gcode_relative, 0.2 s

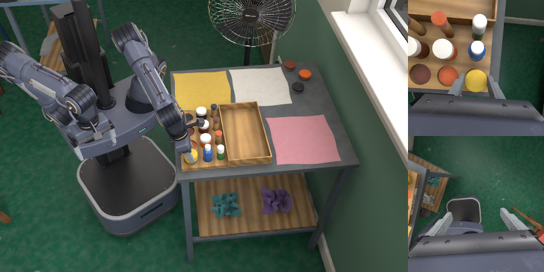R 396 -205 216, 0 0 -100, 0 -100 0, 110. L 503 96 60, 16 25 -95, 85 -53 0, 49. Base. Camera 1276 -413 1238, -52 39 -76, 60 80 -1

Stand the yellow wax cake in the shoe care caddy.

T2 G91 G1 X-0.9 Y0.2 Z-0.7 A0.0 B0.0 C0.0 S46.2
